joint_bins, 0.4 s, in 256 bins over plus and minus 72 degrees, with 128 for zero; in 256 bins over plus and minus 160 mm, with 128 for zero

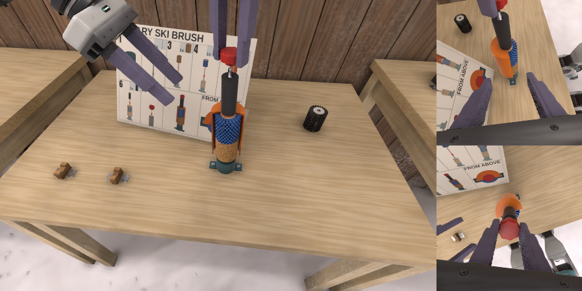R joints 119 -4 -93 49 -64 105 -95, 497 24 322, 0 0 -100, -50 -87 0, 35. L joints 96 51 -80 89 -56 80 130, 495 141 252, 0 -64 -77, -100 0 0, 62. Torso joints 259. Camera 148 8 485, 66 7 -75, 11 -99 0

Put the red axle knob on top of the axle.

126 130 128 132 127 125 130 60 128 128 128 128 128 128 128 123 128
